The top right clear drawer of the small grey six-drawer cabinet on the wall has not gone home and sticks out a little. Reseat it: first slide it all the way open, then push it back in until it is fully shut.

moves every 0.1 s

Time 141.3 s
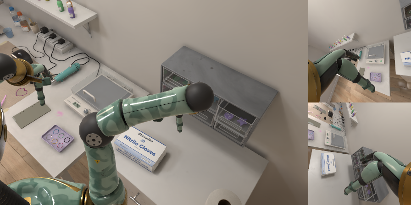C550 R515625345500600500490500599080t513490603i518589604m503590605e470599314 L420626367500600500510500401081t513510603i518411604m503411605e378605316

R499500498 L499500498
hold
Re501504510
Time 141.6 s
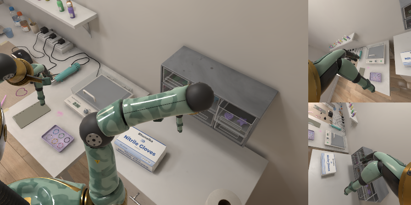C550 R515625345499600500490500599080t513490603i518589604m503590605e470599314 L420626367500600500510500401081t513510603i518411604m503411605e379605316

Rt500501501i500499501m500498500e502506515
R501502501501503499500t500510501i500490501m500490500
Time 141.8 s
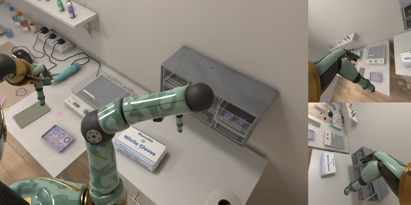C550 R515625345500600500490500599080t513490603i518589604m503589605e471601317 L420626367500600500510500401081t513510603i518411604m503411605e379605316

R505505504502507498500t500511501i500488501m500488500
R510508508504511496500t500514501i500489500m500488500
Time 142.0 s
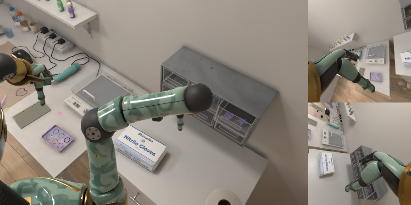C550 R516626347501600501495499600071t513497604i518580606m503582605e470601318 L420626367500600500510500401081t513510603i518411604m503411605e379605316

R514511512507516495500t500512500i500490499m500488500e491509515
R515512515509519494500t500512500i500489500m500488500e489512519
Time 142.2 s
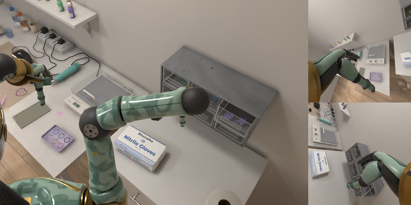C550 R519629350505600506507494600058t513504605i518575605m503575605e468603321 L420626367500600500510500401081t513510603i518411604m503411605e379605316

R515512516509519494500t500512500i500488500m500488500e487514520
R514512516510519493500t500503500i500498500m500499500e487515519
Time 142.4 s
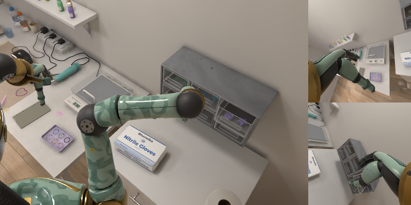C550 R523631354510599512521486597044t513511605i518568605m503568605e465606325 L420626367500600500510500401081t513510603i518411604m503411605e379605316

R514512515511519492500t501511498i500493499m500497499e485516518
R514512514511518491500t500502500i500496500m500496500e485517517
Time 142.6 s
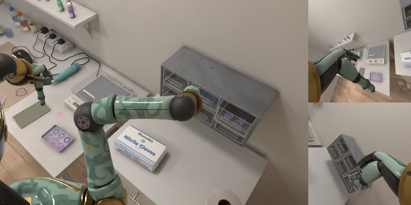C550 R527634358518597518534477591041t513513604i518566605m503568605e461609329 L420626367500600500510500401081t513510603i518411604m503411605e379605316

R514511512511518491500t500503500m500495500e485519517
R514512510510518490500t500498500i500500501m500498500
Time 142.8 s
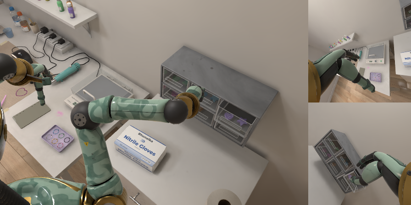C550 R530637361527594523544467584034t513516604i518562605m503564605e458613332 L420626367500600500510500401081t513510603i518411604m503411605e379605315

R513512509510518489500t501512498i500493499m500497499
R512513507511517489500t500501500i500499500m500499500
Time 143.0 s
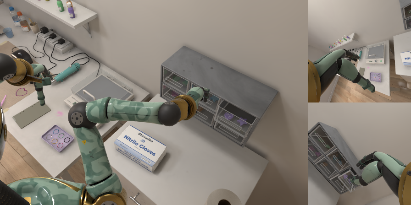C550 R534639364538589525552457574032t513517604i518562606m503563605e454618335 L420626367500600500510500401081t513510603i518411604m503411605e379605315

R511514505511515489500t500509499i500493499m500496500e489537521
R510515503511514489500t499495501i500503500m500500501e491543522
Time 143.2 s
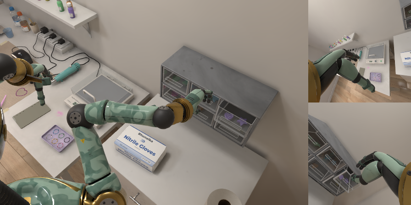C550 R537642365548583527556447563026t513521604i518559605m503562605e452625340 L420626367500600500510500401081t513510603i518411604m503411605e379605315

R509516503511513489500e492544517
R509516501512512489500m500501500e494550515
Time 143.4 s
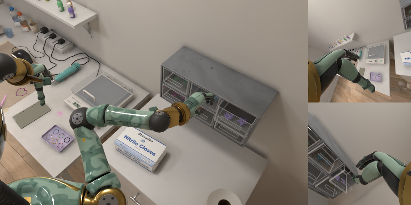C550 R540646367557577529558437553028t513520604i518560605m503561605e450634343 L420626367500600500510500401081t513510603i518411604m503411605e379605315

R508516499512510489500e497555512
R507517497512508488500e500559507 Le502501502
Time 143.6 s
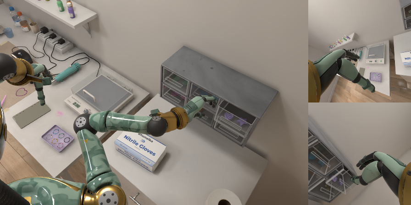C550 R542649367566569530556428542031t512517604i518561605m503561605e449646346 L420626367500600500510500401081t513510603i518411604m503411605e379605315

R508518495513507488500e505568500
R508516492512505489500e516581491
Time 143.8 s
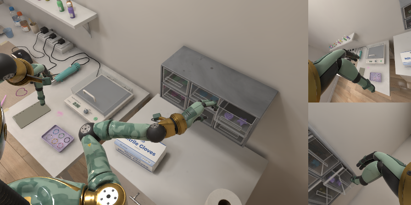C550 R544653366573560533551420531031t512517604i518561605m503561605e450660347 L420626367500600500510500401081t513510603i518411604m503411605e379604315

R507513493510502491500e526585479
R505512495509499491500e531579466
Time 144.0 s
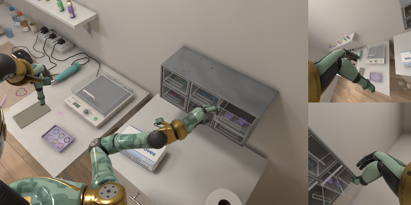C550 R546655365578552535546414524031t512517604i518561605m503561605e456679343 L420626367500600500510500401081t513510603i518411604m503411605e379605315

R505513494510497490500e536572450
R506514492510495488500e538560439
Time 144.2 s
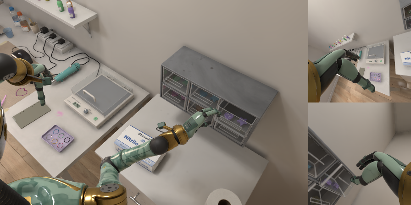C550 R548658364581543540539410518031t512517604i518561605m503561605e464695332 L420626367500600500510500401081t513510603i518411604m503411605e379605315

R507515491510492488500e538544433
R507515491509489488500e536529433
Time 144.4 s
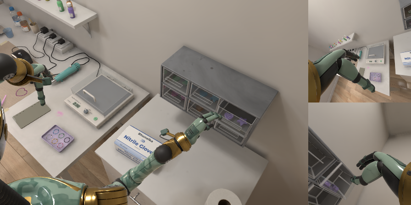C550 R550660363582532548529405512031t512517604i518561605m503561605e473705318 L420626367500600500510500401081t513510603i518411604m503411605e378604315

R507515490507486489500e535515435
R508514488505484491500e534504440
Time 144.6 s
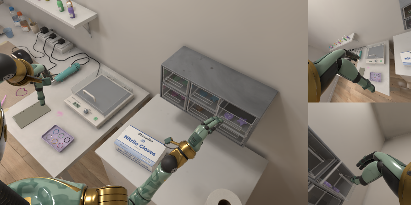C550 R551663361579522558520402509032t512517604i518561605m503561605e481709303 L420626367500600500510500401081t513510603i518411604m503411605e378604315

R509512488503484493500
R509510489501486495500
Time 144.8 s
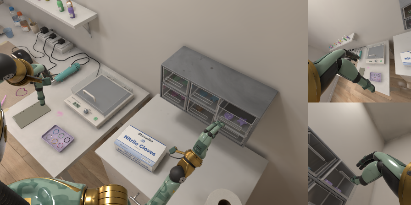C550 R553666359572516568513401509031t512517604i518561605m503561605e487709291 L420626367500600500510500400081t513510603i518411604m503411605e378605315

R507506490500489497500
R505503492500492499500
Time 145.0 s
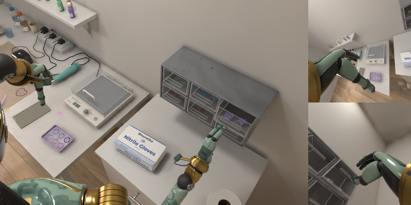C550 R555667357566514574509401510031t512517604i518561605m503561605e492706285 L420626367500600500510500401081t513510603i518411604m503411605e378605316

R503502495500495500500
hold
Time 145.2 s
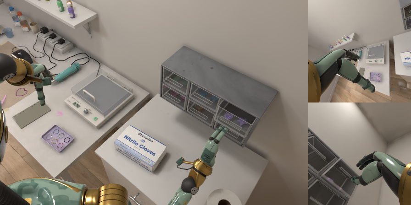C550 R556668356563514577509401511031t512517604i518561605m503561605e494705282 L420626367500600500510500401081t513510603i518411604m503411605e378605316

hold
hold
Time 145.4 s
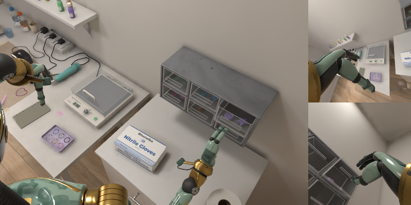C550 R556668356563514577509401511031t512517604i518561605m503561605e494705282 L420626367500600500510500401081t513510603i518411604m503411605e378605316

hold
R499499498
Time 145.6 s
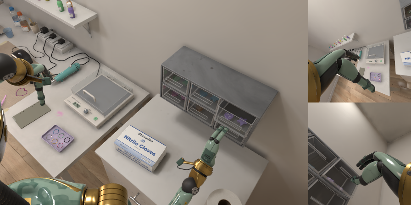C550 R556668356563514577509401511031t512517604i518561605m503561605e494705282 L420626367500600500510500401081t513510603i518411604m503411605e378605316

R498498497
R498499497
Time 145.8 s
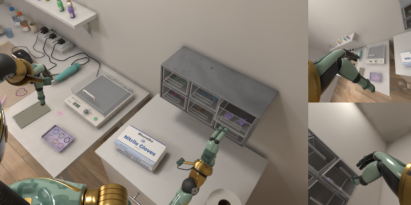C550 R556668356563514577509401511031t512517604i518561605m503561605e494705282 L420626367500600500510500401081t513510603i518411604m503411605e378605316

hold
hold
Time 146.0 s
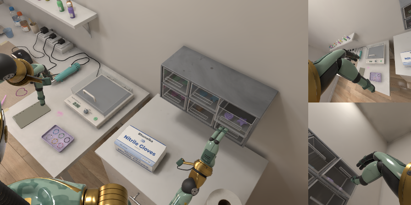C550 R556668356563514577509401511031t512517604i518561605m503561605e493705282 L420626367500600500510500401081t513510603i518411604m503411605e378605316

R503500505t500503500i500499500m500499500
R508500512t500506500i500496500m500495500
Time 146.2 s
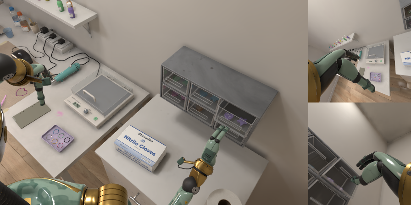C550 R557668358563514577509401511030t513518604i518561605m503561605e494705283 L420626367500600500510500401081t513510603i518411604m503411605e378605316

R511501515
R512501516t500505500i500496500m500495500
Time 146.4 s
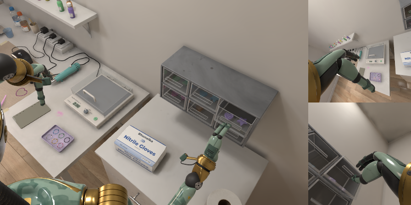C550 R560668362563514577509401511023t513522604i518558605m503557605e496705287 L420626367500600500510500401081t513510603i518411604m503411605e378605316

R510500513t500504500i500496500m500496500
R508500510i500496500
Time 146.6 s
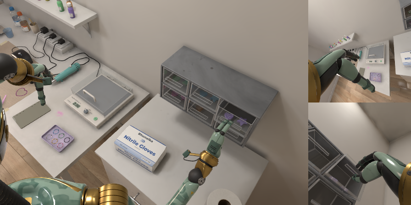C550 R562669365563514577509401511019t513524604i518556605m503555605e498704290 L420626367500600500510500401081t513510603i518411604m503411605e378605316

R505499506t500503499i500499500m500499500e504498513
R502499503t501511497i500494499m500496499e502499510
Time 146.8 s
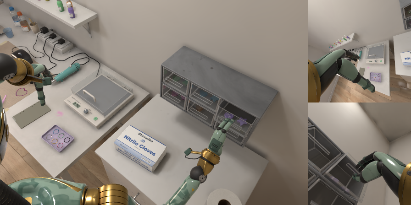C550 R564669366563514577509401511016t513526604i518555605m503554605e499704293 L420626367500600500510500401081t513510603i518411604m503411605e378605315

Rt500503500i500499500m500499500e502500505
Rt501507498i500495499m500497499
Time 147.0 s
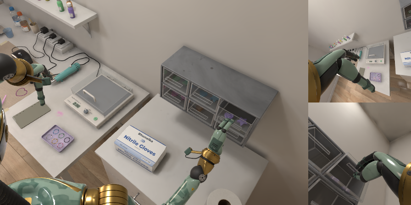C550 R564669367563514577509401510009t513531603i518552605m503553605e499704293 L420626367500600500510500401081t513510603i518411604m503411605e378605315

Rt499494502i500502501m500501501
hold
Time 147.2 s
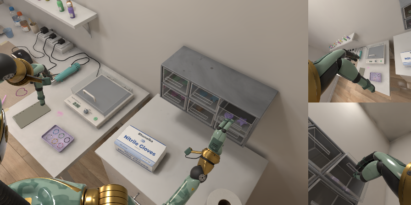C550 R564669367563514577509401511010t513530604i518552605m503552605e499704293 L420626367500600500510500401081t513510603i518411604m503411605e378605315

Rt499499502i500499501m500497501
Rt500504500i500495500m500495500
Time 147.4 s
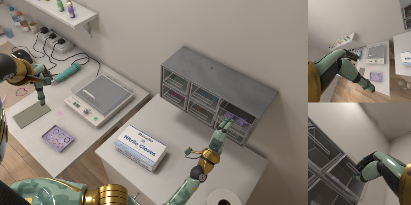C550 R564669367563514577509401511012t512527605i518552606m503552606e499704293 L420626367500600500510500401081t513510603i518411604m503411605e378605315

Rt500506500m500494500
Rt500506500i500494500m500494500
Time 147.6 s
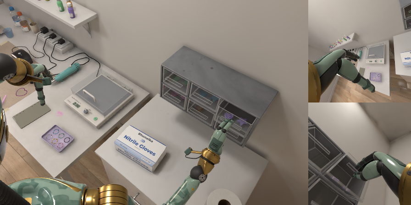C550 R564669367563514577509401511006t513531605i518549605m503549606e499704293 L420626367500600500510500401081t513510603i518411604m503411605e378605315

Rt500505500i500495500m500494500
Rt500505500i500495500m500499499
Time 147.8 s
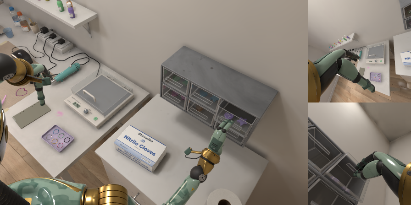C550 R564668367563514577509401511001t512533605i518547606m503546607e499704293 L420626367500600500510500401081t513510603i518411604m503411605e378605315

Rt501506498i500496498m500497498
R500500499t502518492i499489495m500493496
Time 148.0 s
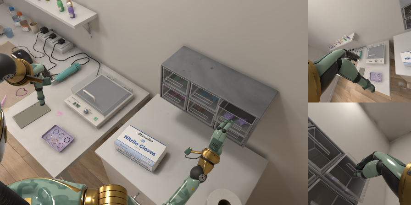C550 R564669367563514577509401511000t513534605i518546606m503547606e499704293 L420626367500600500510500401081t513510603i518411604m503411605e378605315

R499500498t504528484i498482490m501489494
R496500494t504530483i498480490m501488494
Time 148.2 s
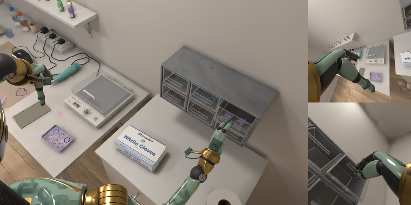C550 R564669366563514577509401511000t513536604i518545605m504546605e499704293 L420626367500600500510500401081t513510603i518411604m503411605e379605316

R491499489i498480489
R485499483m500488494
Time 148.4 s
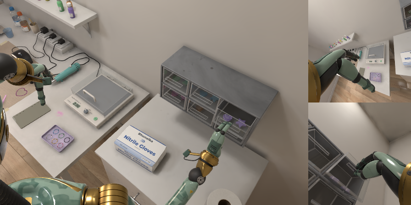C550 R562669364563514576509401511000t513536604i518545605m504546605e498704291 L420626367500600500510500401081t513510603i518411604m503411605e378605315

R480499477
R479500475i498481490e482504480
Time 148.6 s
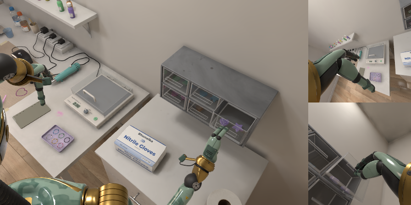C550 R558668360563514576509401511000t513535604i518545605m504545605e495705286 L420626367500600500510500401081t513510603i518411604m503411605e378605315

R479500475e481503482
R483500479
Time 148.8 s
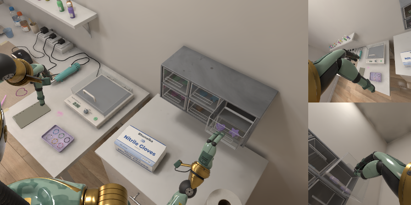C550 R553668353563514576509401511000t513535604i518545605m504545605e491706281 L420626367500600500510500401081t513510603i518411604m503411605e378605315

R487500484
R490500489
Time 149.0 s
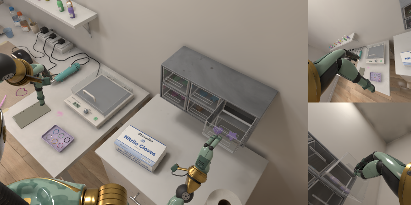C550 R551668350563514576509401511000t513535604i518545605m504545605e488706278 L420626367500600500510500401081t513510603i518411604m503411605e379605316

R493500491
R494500493
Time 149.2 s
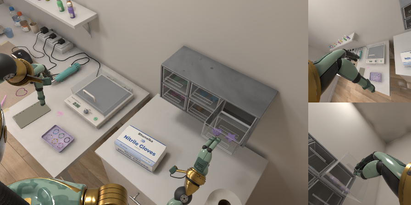C550 R550669349563514577509401511000t513536604i518545605m504546605e486706276 L420626367500600500510500401081t513510603i518411604m503411605e379605316

R495500494
R495499493 L497500497
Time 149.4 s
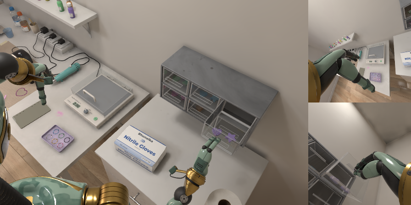C550 R550669349563514577509401511000t513536604i518545605m504546606e485706276 L421626368499600500510500401081t513510603i518411604m503411605e378605316

R495499494
hold
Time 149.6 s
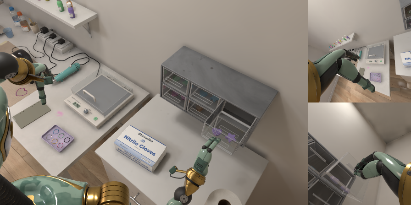C550 R549669349563514577509401511000t513536604i518545605m504546606e485706275 L420626368500600500510500401081t513510603i518411604m503411605e378604315

hold
R501499501
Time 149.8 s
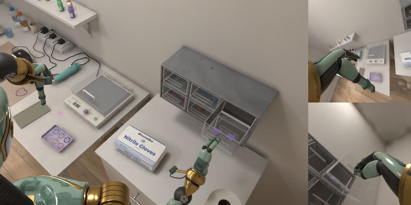C550 R550669349563514577509401511000t513536604i518545605m504546606e485706275 L420626368500600500510500401081t513510603i518411604m503411605e377604315

R507499509
R516500519
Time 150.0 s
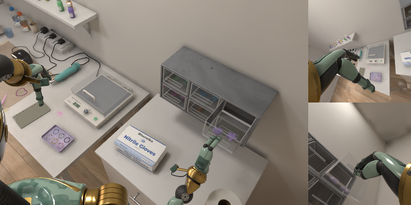C550 R551668351563514576509401510000t513535604i518544605m504545605e487706277 L419625366500600500510500400081t513510603i518411604m503411605e377604315

R525500529
R528500533
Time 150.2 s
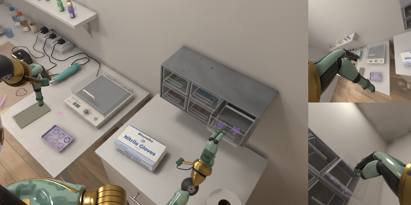C550 R557668358563513577509401510000t513535604i518544605m504545605e492706284 L419626367500600500510500401081t513510603i518411604m503411605e378605315

R526500531
R521500525
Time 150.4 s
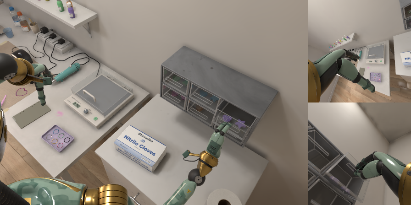C550 R563668366563513577509401510000t513535604i518545605m504545605e497705292 L420626368500600500510500401081t513510603i518411604m503411605e379605316

R516500519
R512500514
